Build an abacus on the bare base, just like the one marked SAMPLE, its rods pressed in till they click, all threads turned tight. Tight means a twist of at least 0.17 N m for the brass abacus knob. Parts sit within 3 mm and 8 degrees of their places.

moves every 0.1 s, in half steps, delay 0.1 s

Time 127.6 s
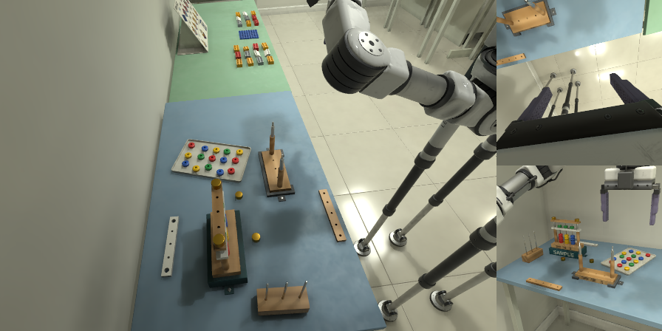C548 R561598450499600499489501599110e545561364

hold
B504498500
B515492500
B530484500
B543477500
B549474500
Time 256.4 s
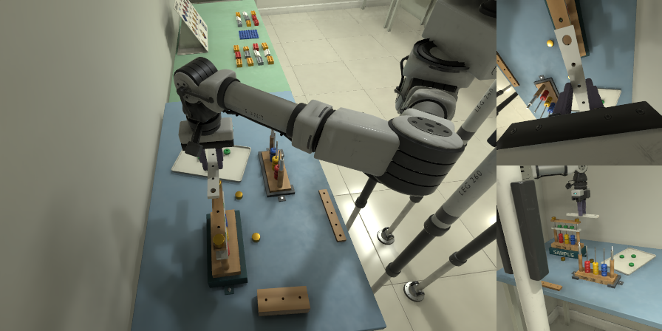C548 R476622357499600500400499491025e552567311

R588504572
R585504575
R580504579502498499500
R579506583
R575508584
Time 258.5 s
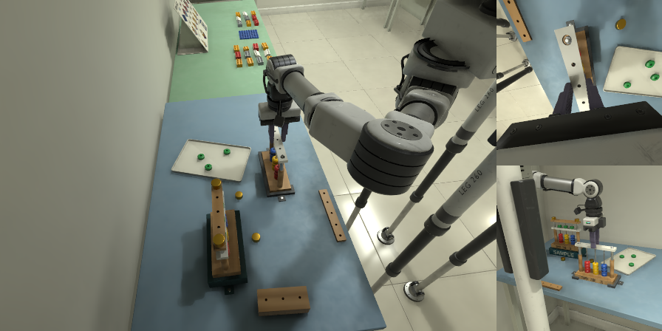C548 R517642398500600500401500488025e546570314

R500548500
R500546500
R500530500
hold
hold
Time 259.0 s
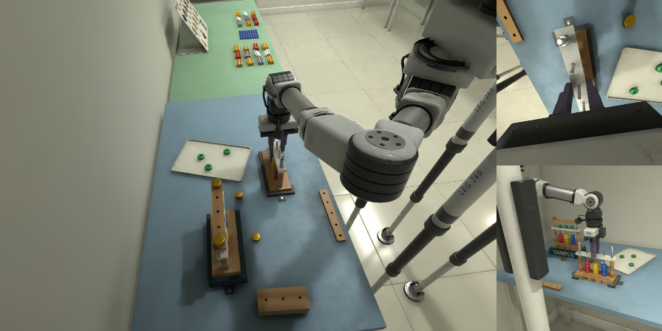C548 R517652399500600500401500488025e544575314

hold
R500500500500500500510
hold
hold
hold
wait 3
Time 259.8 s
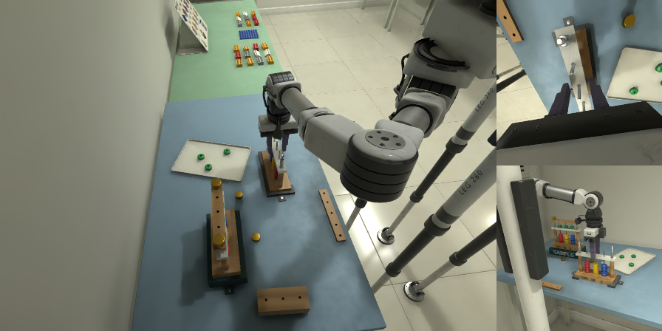C548 R517652399500600500401500488035e544576314

hold
R500484500
R500456500
R496432501
R489420506
R470438517
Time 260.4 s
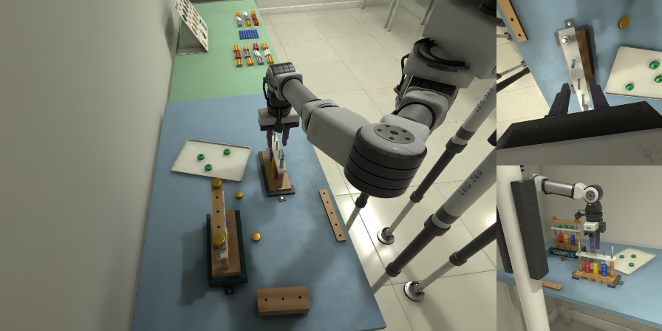C548 R516644399500600500401500488035e545572314

R444480534
R425520547
R419546549
R423556547
R423560545
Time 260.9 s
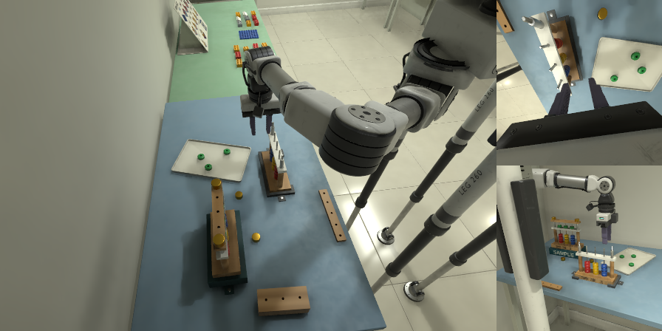C548 R502641407501600500401501488035e535571324

R423562545
R423564545
R424566545
R428570543
R442570535
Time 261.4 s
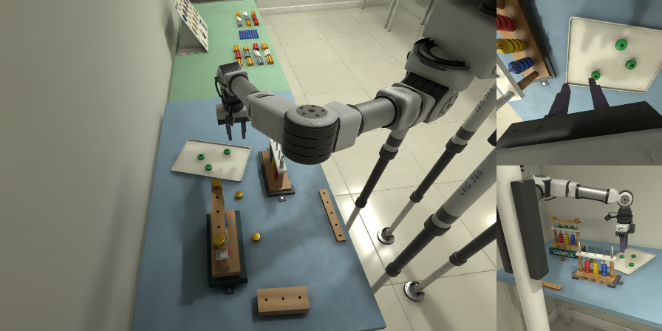C548 R482657419501600500401501488035e522581339

R462564524
R479548512
hold
R498506501
hold
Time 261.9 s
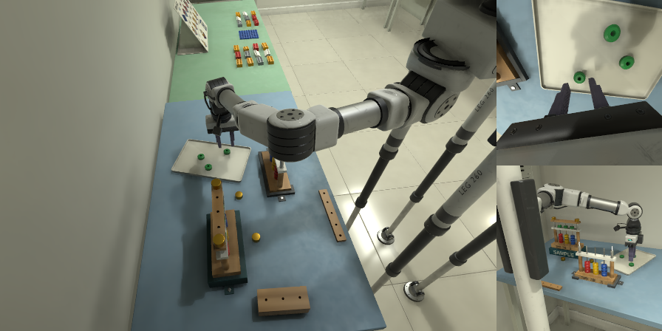C548 R473670424500600500401500488035e517590348

hold
R500520500
R499540498
R499544498
R498534501
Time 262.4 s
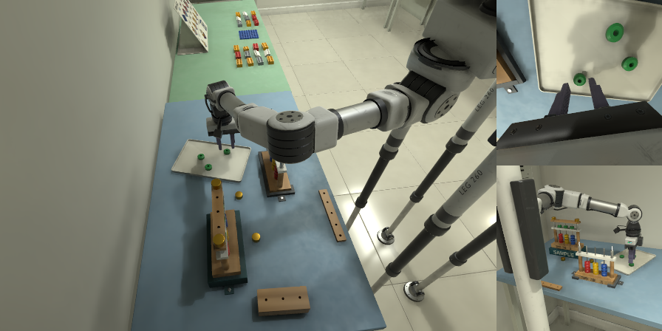C548 R473674424500600500401500488035e517592348

R501518502
R500506500
hold
R500500500500502500486
R500500500
hold
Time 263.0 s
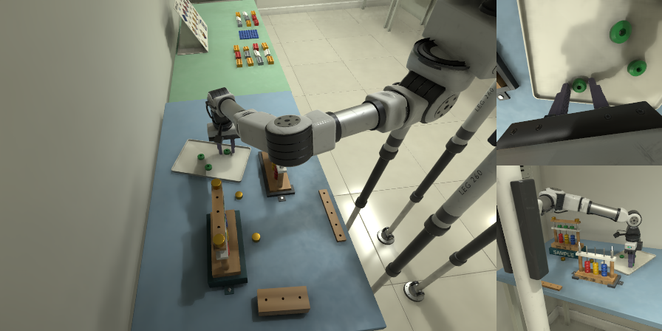C548 R473678424500600500401500489035e517594349

hold
R500500500500498500495
hold
hold
R502472499
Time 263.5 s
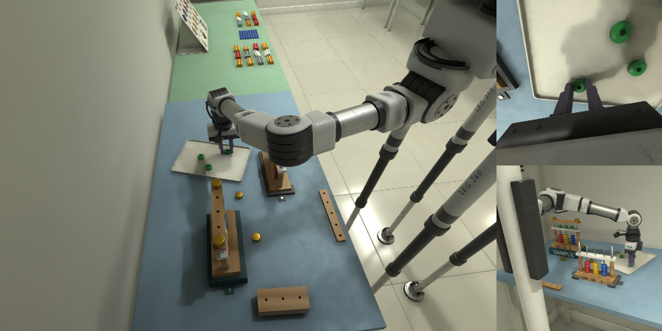C548 R473678424500600500401500488024e517594349

R505442496
R518420485
R535418471
R552422459e531458443
R562430452
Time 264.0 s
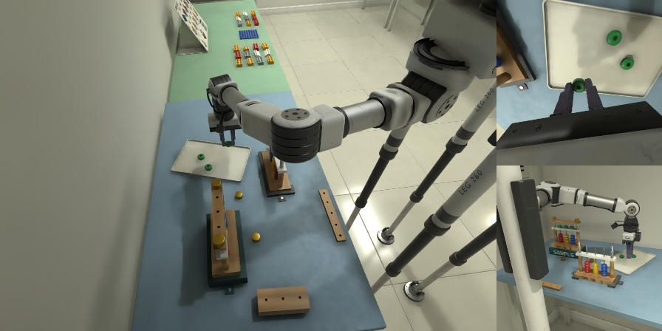C548 R477664421500600500401500488023e519586343

R569440447
R570446445499502498500
R571448442
R571448442
R574450443
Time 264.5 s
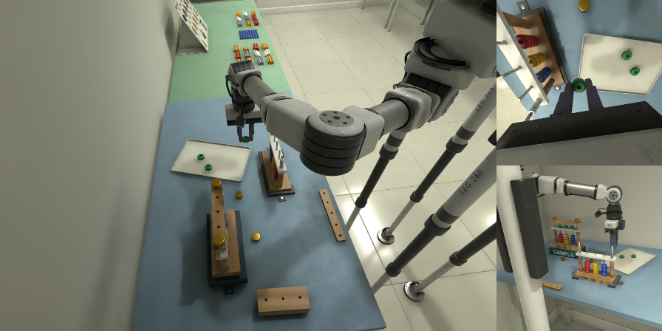C548 R494648408499600500401499489023e532576326

R574450443
R573454441
R571462442
R557486455
R538510470
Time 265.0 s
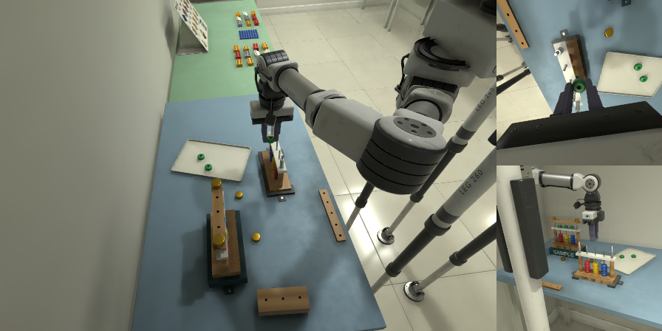C548 R513636393500600500401500489023e551568311

R518516485
R505508496498500501500
R500500500
hold
R500502500
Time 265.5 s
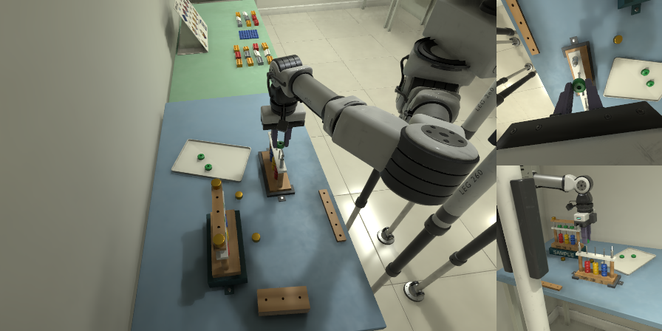C548 R518637389500600499401500489023e556568308

R500512500
R500524500
R498534501
R498540501
R500540500
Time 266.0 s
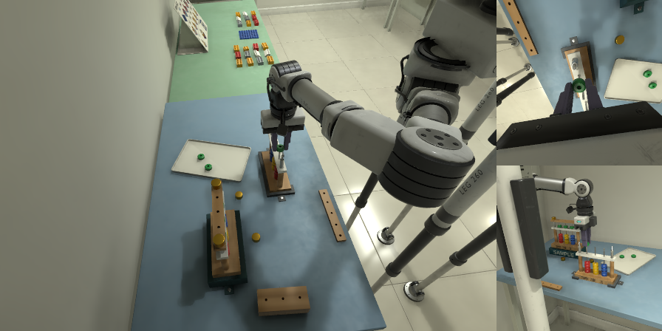C548 R518642389500600499401500489023e555570308

R500536500500500500510
R500522500
R499510498
hold
hold
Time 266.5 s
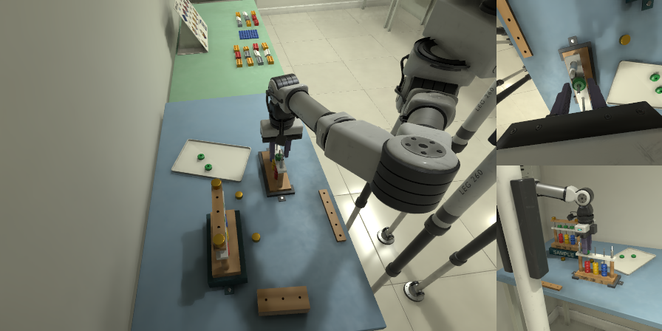C548 R518649389500600499401500489033e553573308

hold
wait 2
R500468500
R496440501
R473440507
R444462517
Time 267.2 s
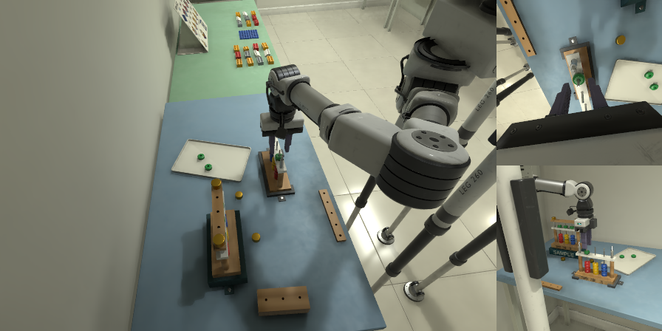C548 R517641389500600499401499489033e555570308

R417496524502500499500
R402524527
R396538529
R396540529
R396542529
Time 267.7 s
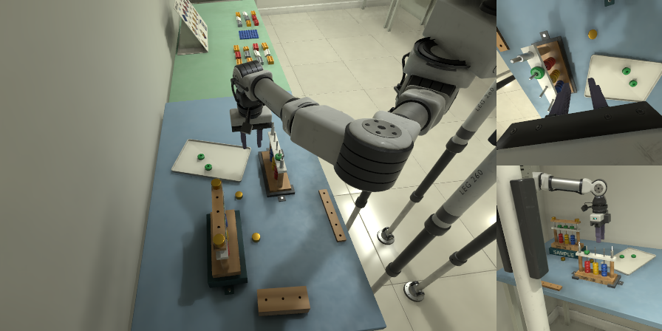C548 R494644395500600500401500489033e542572317

R396544529
R396546529
R400550528
R407560525501500502500
R417570522
